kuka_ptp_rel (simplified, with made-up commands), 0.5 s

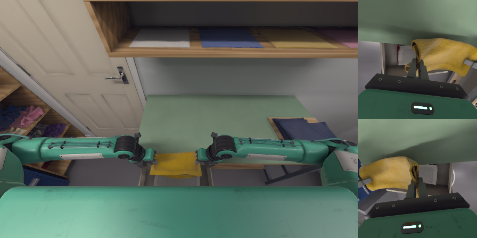R joints 50 50 -88 135 53 -65 85, 329 -100 903, 0 37 -93, 0 -93 -37, 8. L joints 56 55 -95 135 54 -60 84, 329 128 901, 1 -37 -93, 0 -93 37, 7. Torso joints 742. Base. Head 0 52. Camera 129 0 1526, 61 0 -79, 0 -100 0

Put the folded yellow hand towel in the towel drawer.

R: PTP_REL {A1 -6.53, A2 0.56, A3 -2.79, A4 2.83, A5 -10.26, A6 0.11, A7 4.18}
R: GRIP(4.4)
L: PTP_REL {A1 -6.54, A2 0.28, A3 -2.47, A4 2.48, A5 -10.27, A6 0.20, A7 3.82}
L: GRIP(6.7)
